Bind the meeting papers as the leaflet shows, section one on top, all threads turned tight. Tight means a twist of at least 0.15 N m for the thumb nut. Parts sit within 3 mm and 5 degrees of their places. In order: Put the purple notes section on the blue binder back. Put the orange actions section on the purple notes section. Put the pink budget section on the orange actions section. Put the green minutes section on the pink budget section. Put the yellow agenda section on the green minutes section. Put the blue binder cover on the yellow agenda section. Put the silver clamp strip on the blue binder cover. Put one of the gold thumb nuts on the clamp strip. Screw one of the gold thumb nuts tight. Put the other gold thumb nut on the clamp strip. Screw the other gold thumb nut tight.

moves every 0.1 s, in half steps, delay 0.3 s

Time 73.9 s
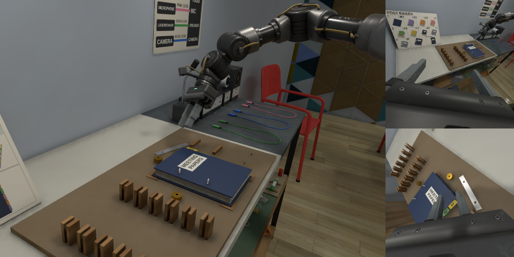C522 R503583445462577448451531582030e588504488 L525532262453537581588507548110e605543186

R484540510530480503500
R487538509525482503500
R492528507519486502500
R496516505513492502500e488510492
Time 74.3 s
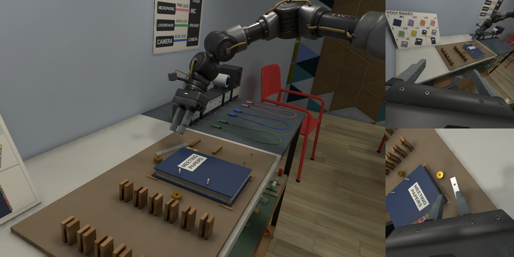C522 R498590448467586460437512577030e578502482 L525532262453537581588507548110e605543186

R499506502e496508498
hold
R500500500
hold
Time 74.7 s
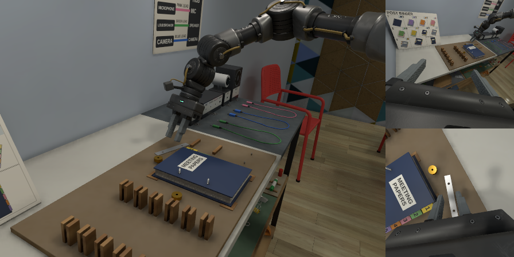C522 R496596450469590469430500571030e573503479 L525532262453537581588507548110e605544186

R500502500
R498514499500502500500
R499528497500504500500
R499536497
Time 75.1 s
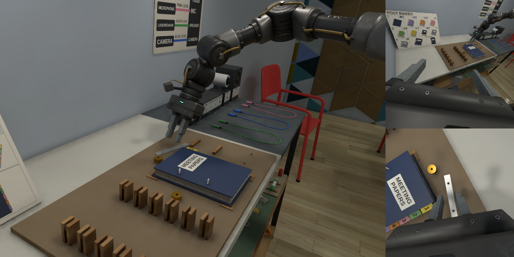C522 R496597450469590470430500571030e573504479 L525532262453537581588507548110e605543186

R500534500500502500500
R500522500
hold
hold
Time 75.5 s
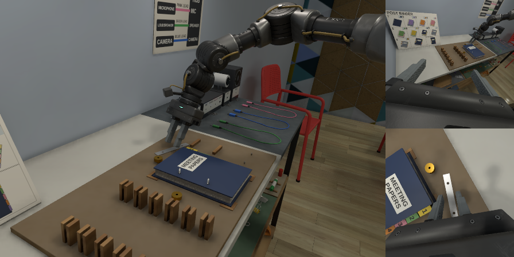C522 R496601450469590470431500572030e572507478 L525532262453537581588507548110e605543186

R500500500500500500470
hold
hold
hold
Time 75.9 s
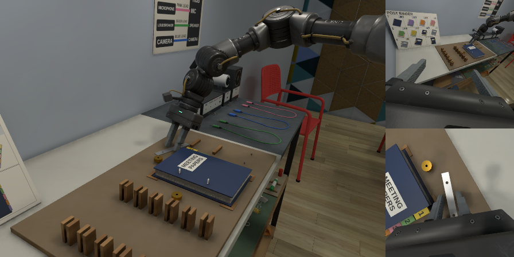C522 R496604450469590471431500572030e571509478 L525532262453537581588507548110e605543186

R502498501
R502480496500504500500
R502456492500510500500
R504434482500520500500
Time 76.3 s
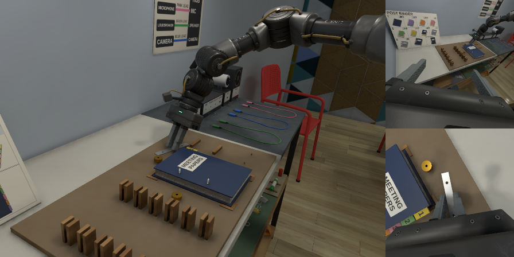C522 R496604450469590471431500572017e571509478 L525532262453537581588507548110e605543186

R507426472500526500500
R510442460500532500500
R512470455500534500500
R512490451500536500500
